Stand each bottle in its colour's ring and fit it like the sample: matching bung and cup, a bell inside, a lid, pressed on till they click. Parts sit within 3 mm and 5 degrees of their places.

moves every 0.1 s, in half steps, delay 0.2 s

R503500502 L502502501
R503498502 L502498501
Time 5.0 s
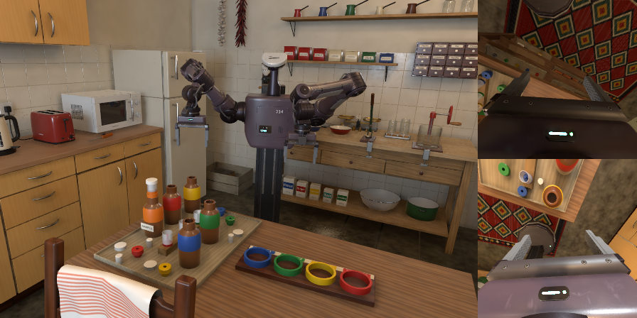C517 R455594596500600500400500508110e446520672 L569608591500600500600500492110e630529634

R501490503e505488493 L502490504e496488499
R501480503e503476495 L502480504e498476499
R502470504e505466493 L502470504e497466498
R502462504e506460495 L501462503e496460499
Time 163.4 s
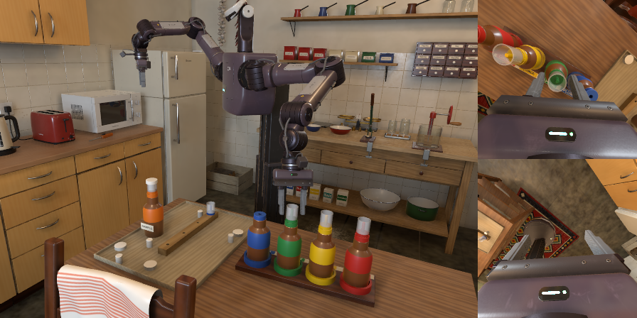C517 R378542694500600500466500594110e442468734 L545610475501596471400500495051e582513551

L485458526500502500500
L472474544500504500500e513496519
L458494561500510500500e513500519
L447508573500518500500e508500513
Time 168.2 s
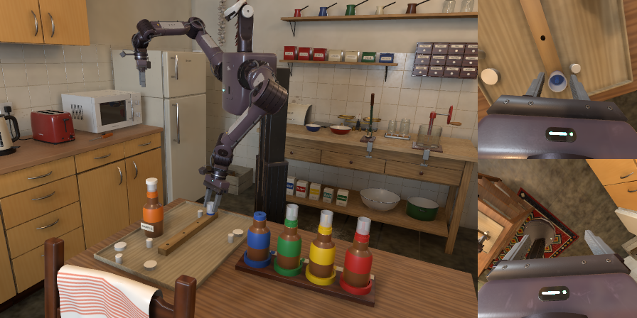C517 R378542694500600500466500594110e442468734 L477650559477596481437500578046e529532523

hold
L502502501
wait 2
L502492501
L502480501
L503464499
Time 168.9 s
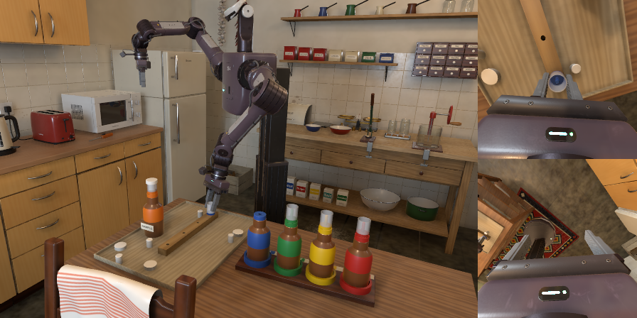C517 R378542694500600500466500594110e442468734 L477649559477596482437500578033e530532523

L504452498
L510448490
L518450478500498500500
L531456458500490500500
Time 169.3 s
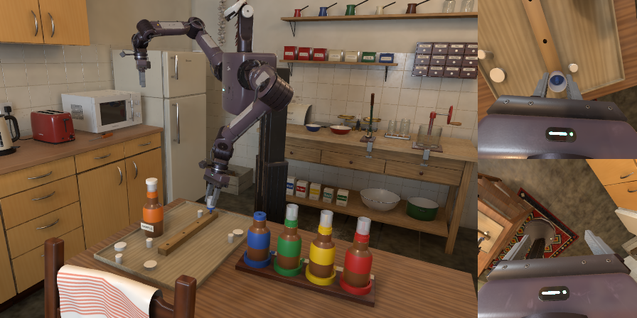C517 R378542694500600500466500594110e442468734 L477642559477596482437500578033e535529523

L543460438500484500500
L550462428500476500500
L554462423500472500500
L555464421500470500500
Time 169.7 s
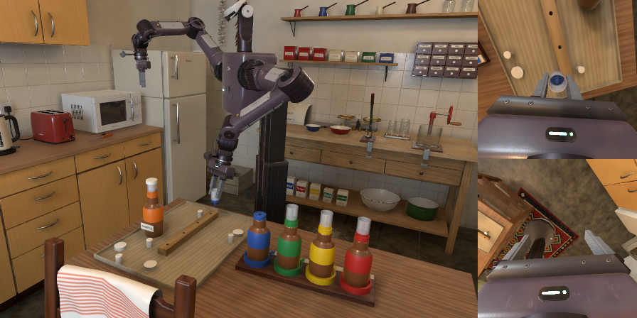C517 R378542694500600500466500594110e442468734 L485630547479596480430500572033e558520531

L555464421500468500500e568482550
L554462423498468499500e556488546
L554462423498470499500e545490541
L554464423500470500500e539494539
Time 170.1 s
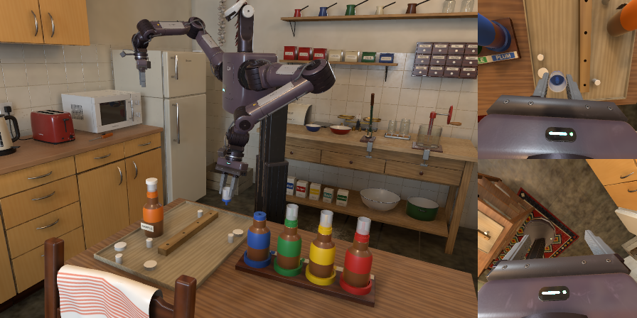C517 R378542694500600500466500594110e442468734 L497621529484596476415500553033e574515542

L554464423500468500500
L555462421498470499500
L553464424498470499500
L548466431500474500500e509500511
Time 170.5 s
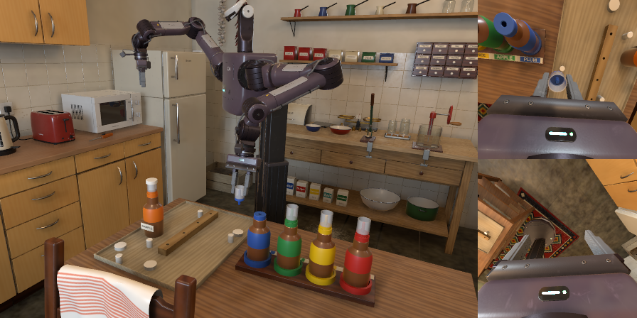C517 R378542694500600500466500594110e442468734 L509612512491596473405500532033e581513549

L545470439500478500500e509500511
L537476450498486499500e505500506
L528480463498494499500
L517486475
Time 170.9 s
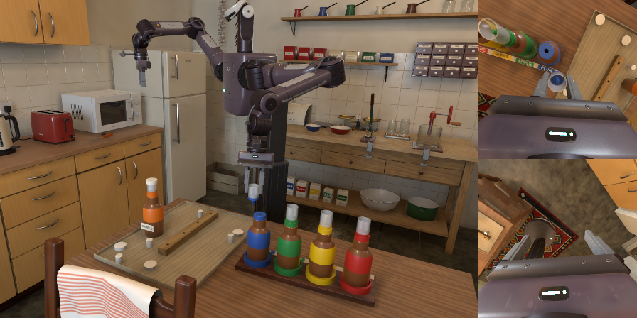C517 R378542694500600500466500594110e442468734 L518605498495596472401500515033e583513551

L512494486500498500500
hold
hold
hold
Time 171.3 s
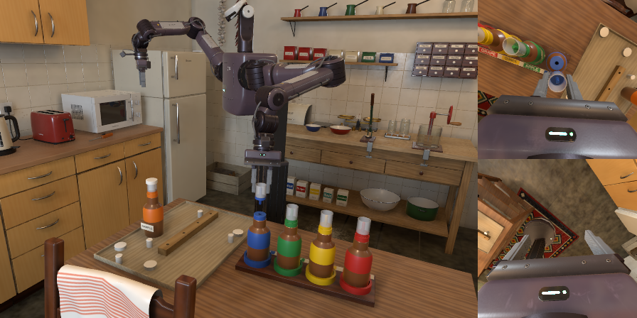C517 R378542694500600500466500594110e442468734 L523602492497596471401500511033e583513552

hold
hold
L502500504
hold
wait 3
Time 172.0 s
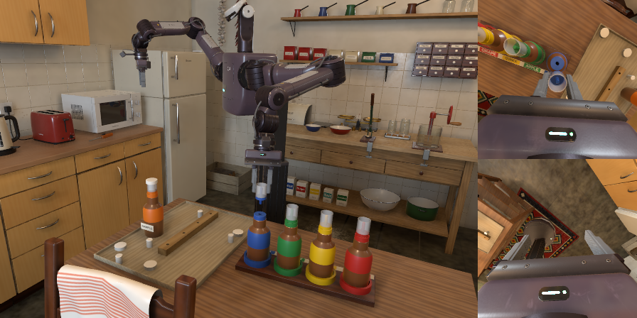C517 R378542694500600500466500594110e442468734 L523602492497596471401500511033e583513552

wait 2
L499504497
L500506490
L499510477
L498514467
L498512472
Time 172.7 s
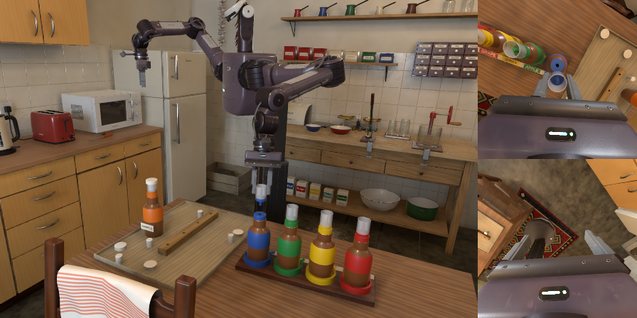C517 R378542694500600500466500594110e442468734 L523603489497596471401500511033e581513550

L499510484
L502508494
L501508498
L501512503
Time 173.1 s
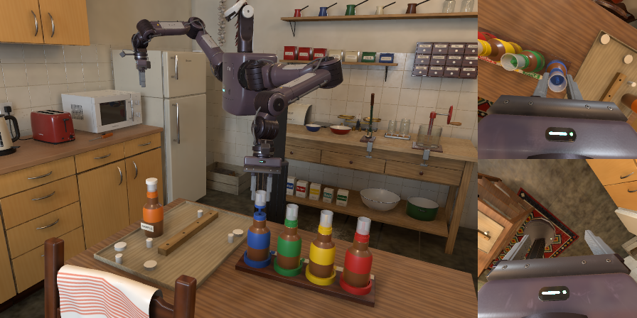C517 R378542694500600500466500594110e442468734 L522605484497596471401500511033e579514547

L501516503
L502518501
L502522501
L502522504
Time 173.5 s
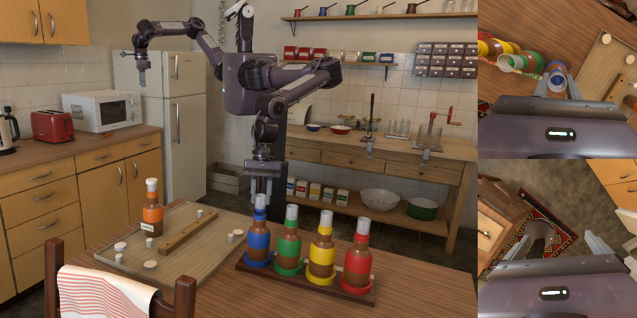C517 R378542694500600500466500594110e442468734 L522608484497596471401500511033e578514546

L502520504e496508495
L501520503e496508495
L501528503e495506494
L502534501
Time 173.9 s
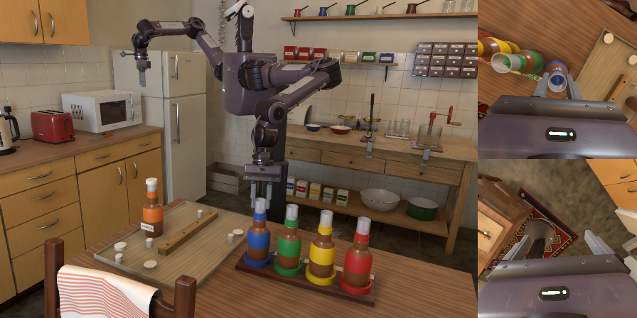C517 R378542695500600500466500594110e442468734 L522611484497595470401500511033e578515545

L502540501
hold
hold
hold
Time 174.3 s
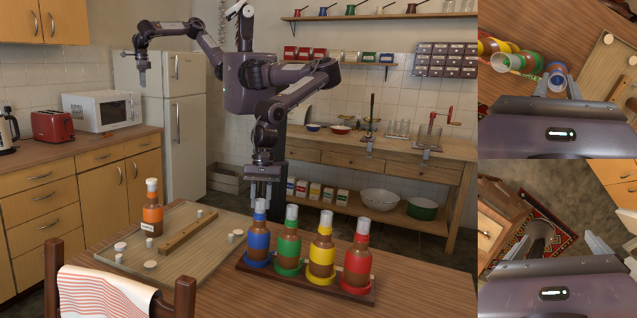C517 R378542695500600500466501594110e441468734 L522611484497595469401500511033e577515545

L503522502
L503506502503502499518
L503504502
L502502504502500501500
hold
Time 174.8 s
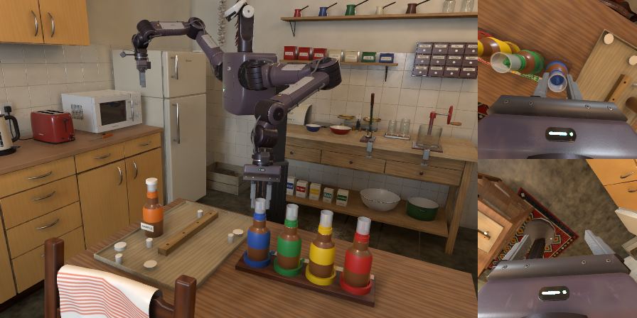C517 R378542694500600500466500594110e442468734 L522611484497595470401501511033e578515546

L502502504
hold
L502500501
L502492501
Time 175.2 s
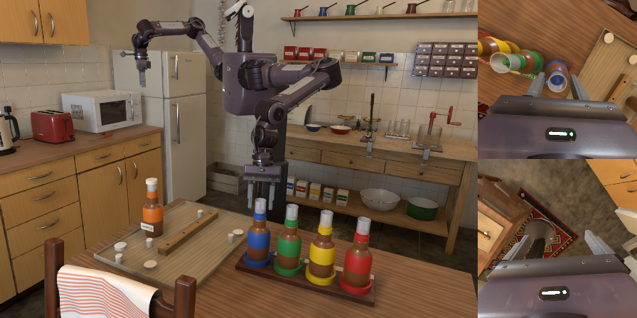C517 R378542694500600500466500594110e442468734 L522612484497596471401500511051e578514546

L501480503
L501466506
L503456509e512502514
L506468519e512502514
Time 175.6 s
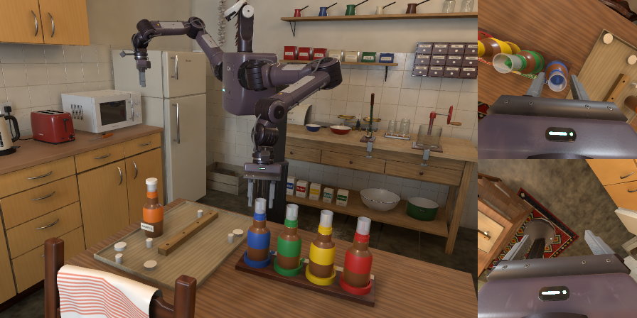C517 R378542694500600500466500594110e442468734 L522609484497596471401500511051e578514546

L506490531500502500489
L510518546500506500500
L509542557500508500500
L499558565502512501500
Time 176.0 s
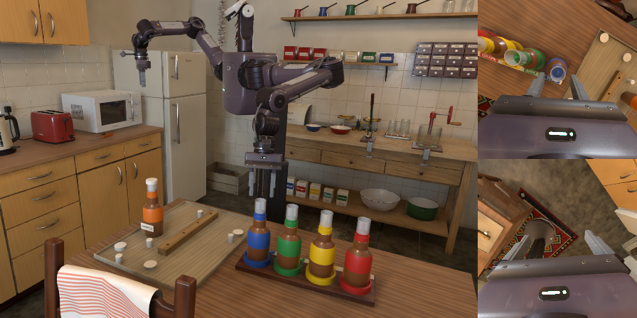C517 R378542694500600500466500594110e442467734 L523603488497596471401500512051e582513550

L485570567503514499500e498508496
L468574560503514499500e483518476
L452574552502514501500e470518462
L447574548502514501500e456518448
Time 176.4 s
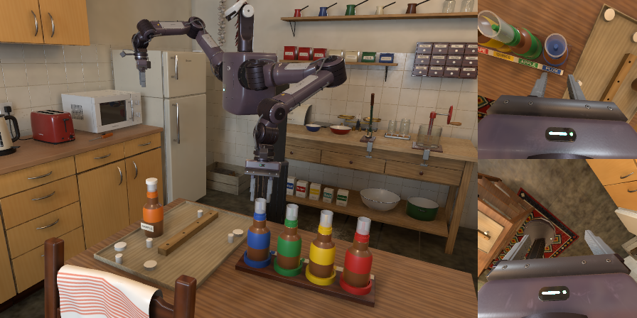C517 R378542694500600500466500594110e442468734 L521617503494596473402500522040e582515550

L446572546503514499500e447518446
L450564541501512498500e442520447
L457556538500510500500
L464546531
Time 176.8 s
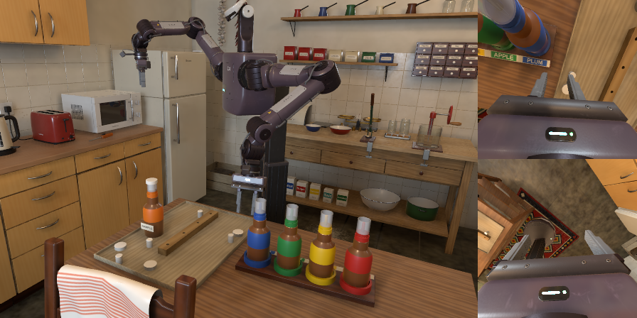C517 R378542694500600500466500594110e442468734 L510631511492596475405500531040e574518541

L474536523500504500500e446504465
L483526517e460502477
L489516512
hold
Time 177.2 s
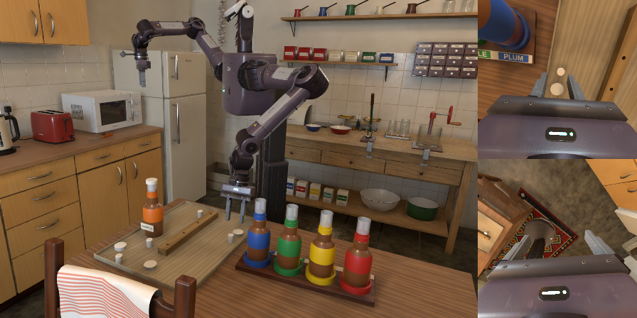C517 R378542694500600500466500594110e442468734 L502642518491596475407500536040e561520532

L501502503
hold
hold
hold
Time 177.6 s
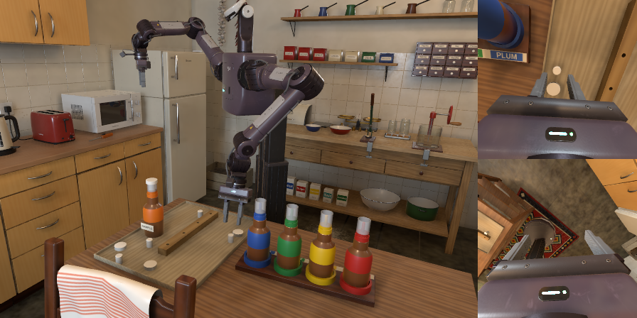C517 R378542694500600500466500594110e442468734 L500644519491597475407500536040e558521531

hold
hold
L502502501
hold
L502502501
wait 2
L499510497
L499522494
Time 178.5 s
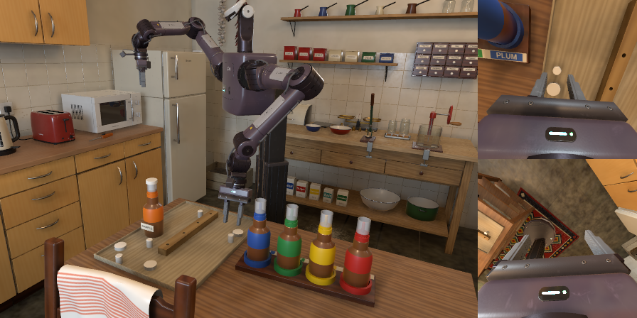C517 R378542694500600500466500594110e442468734 L500644519491597476407500536040e558521530

L498536492
L498544489
L497538493
L498526499500500500478
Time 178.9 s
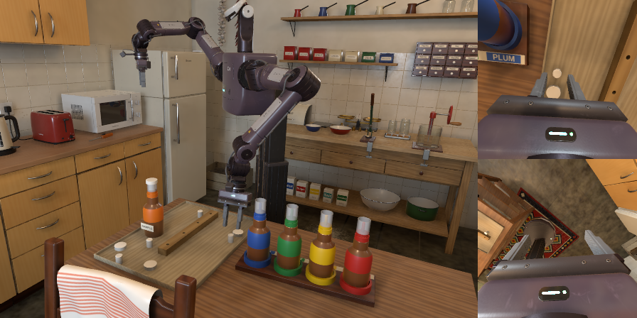C517 R378542694500600500466500594110e442468734 L500648517491597475407500536040e554522528

L502516501
L503510502
hold
hold
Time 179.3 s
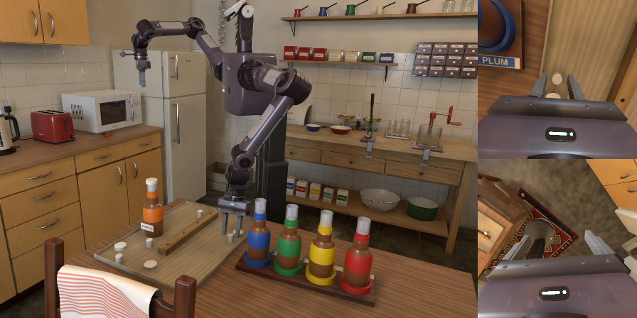C517 R378542694500600500466500594110e442468734 L499655516491597476407501536036e548525526

hold
hold
hold
L501490503
L503478502
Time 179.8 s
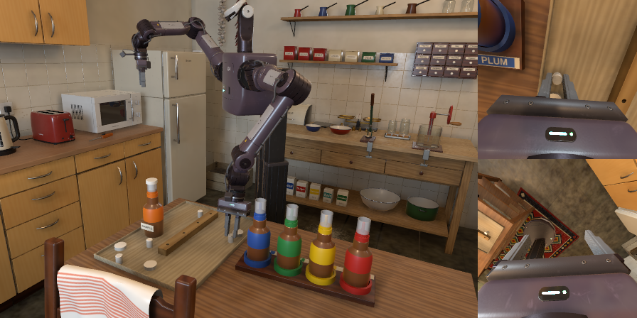C517 R378542694500600500466500594110e442468734 L499655516491597476407500536021e547525526

L509460497
L517442493e556472522
L535432481500496500500e568464535
L553430469500490500500
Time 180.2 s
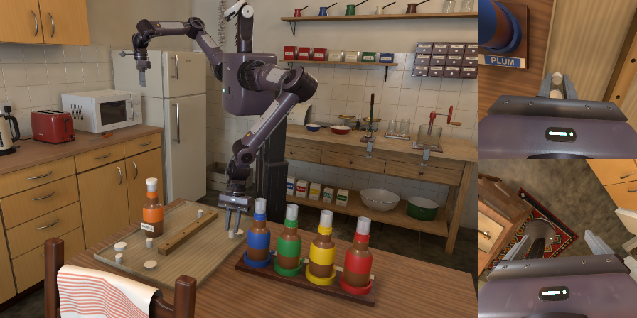C517 R378542694500600500466500594110e442468734 L501646515491597476407500536021e556521530

L561428462500486500500
L562428460500484500500
L562430460500482500500
L563432461500482500500
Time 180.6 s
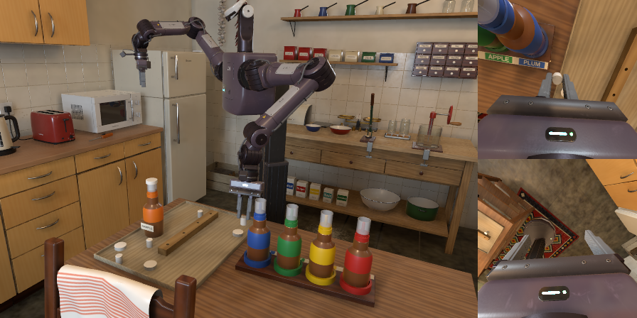C517 R378542694500600500466500594110e442468734 L512632508493597475404500528021e569514538

L563430461500480500500e542480549
L563430461500480500500e537482548
L563430461500482500500e527482541
L565432460500482500500e521480536
